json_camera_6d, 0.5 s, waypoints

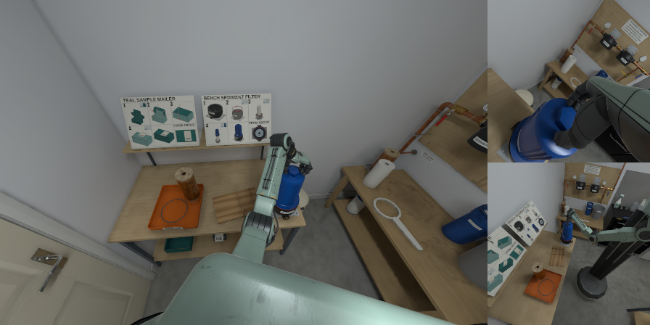R 263 41 860, 0 70 71, 97 -18 18, 65, tips 21 15 149, 27 100 150, 5 98 150, -17 100 145. Base. Head -75 46. Camera 1020, 0 -70 -72
{"arm": {"position": [0.263, 0.041, 0.860], "rotation": [-0.261, -0.690, 0.676, 0.965, -0.184, 0.185], "gripper": 0.065, "thumb": [0.021, 0.015, 0.149], "index": [0.027, 0.100, 0.150], "middle": [0.005, 0.098, 0.150], "ring": [-0.017, 0.100, 0.145]}, "base": [0.000, 0.000, 0.000], "head": [-1.301, 0.801]}

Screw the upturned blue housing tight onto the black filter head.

{"arm": {"position": [0.263, 0.044, 0.860], "rotation": [-0.863, -0.362, 0.352, 0.504, -0.618, 0.603], "gripper": 0.040, "thumb": [0.020, 0.025, 0.148], "index": [0.027, 0.094, 0.150], "middle": [0.005, 0.091, 0.150], "ring": [-0.017, 0.091, 0.145]}, "base": [0.000, 0.000, 0.000], "head": [-1.298, 0.802]}
